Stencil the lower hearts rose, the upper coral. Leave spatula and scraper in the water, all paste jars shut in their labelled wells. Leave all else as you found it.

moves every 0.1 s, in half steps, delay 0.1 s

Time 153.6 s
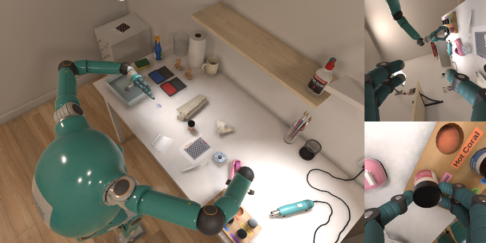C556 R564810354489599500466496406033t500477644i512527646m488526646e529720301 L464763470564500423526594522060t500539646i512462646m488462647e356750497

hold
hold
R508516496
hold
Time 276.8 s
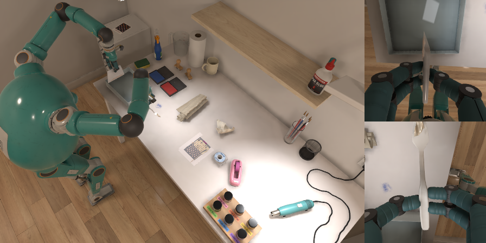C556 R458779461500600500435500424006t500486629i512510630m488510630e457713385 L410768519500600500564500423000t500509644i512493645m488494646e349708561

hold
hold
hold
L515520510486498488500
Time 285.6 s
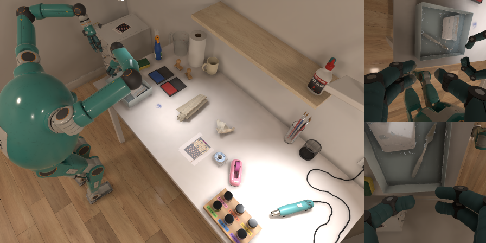C556 R409786530480596522427501431026t500478629i512521630m488520630e449718451 L380770562533588465560452436026t500522645i512479647m488479647e287724575

R516460448
R509478470
R502492489
hold
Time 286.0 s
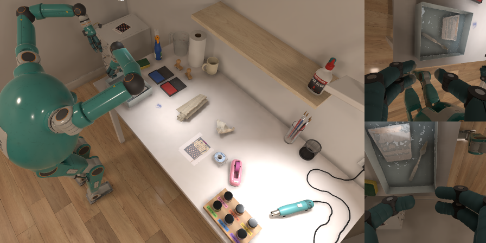C556 R412778520480596522427500431026t500478629i512521630m488520630e453712439 L380769562533588465560452436026t500522645i512479647m488479647e287724575

hold
R500500500
hold
hold
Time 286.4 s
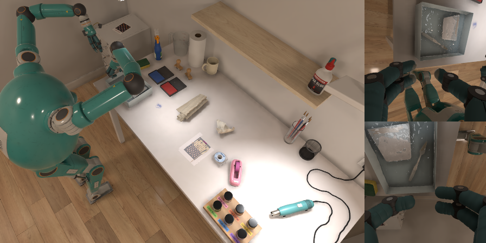C556 R411778520480596521427500431026t500478629i512521630m488520630e453712439 L380769562533588465560452436026t500522645i512479647m488479647e287724575

hold
hold
hold
hold
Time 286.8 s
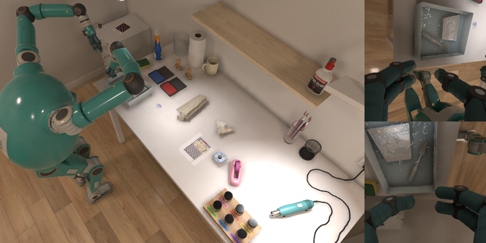C556 R411778520480596521427500431026t500478629i512521630m488520630e453712439 L380769562533588465560452436026t500522645i512479647m488479647e287724575

hold
hold
hold
hold
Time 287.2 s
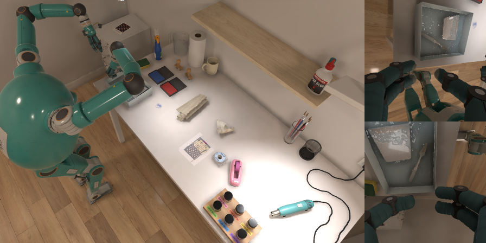C556 R412778520480596521427500431026t500478629i512521630m488520630e453712439 L380769562533588465560452436026t500522645i512479647m488479647e287724575

hold
hold
hold
hold
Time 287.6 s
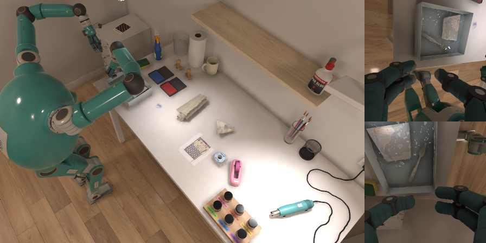C556 R411778520480596521427500431026t500478629i512521630m488520630e453712439 L380770562533588465560452436026t500522645i512479647m488479647e287724575

hold
hold
hold
hold
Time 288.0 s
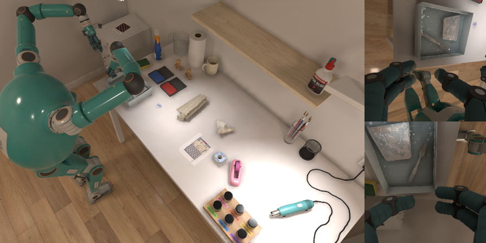C556 R411778520480596521427500431026t500478629i512521630m488520630e453712439 L380770562533588465560452436026t500522645i512479647m488479647e287724575

hold
hold
hold
hold
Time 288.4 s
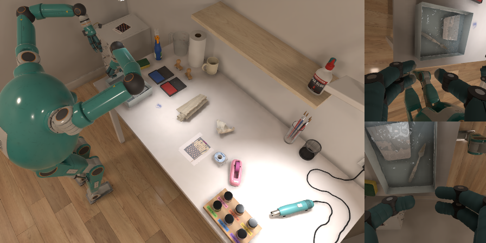C556 R411778520480596521427500431026t500478629i512521630m488520630e453712439 L380770562533588465560452436026t500522645i512479647m488479647e287724575

hold
hold
hold
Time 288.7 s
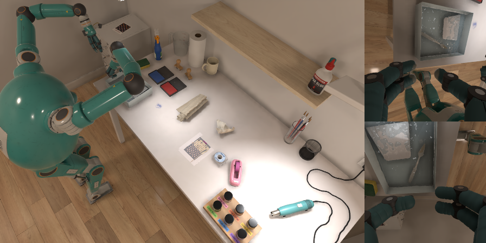C556 R411778520480596521427500431026t500478629i512521630m488520630e453712439 L380769562533588465560452436026t500522645i512479647m488479647e287724575

hold
hold
hold
hold
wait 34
done
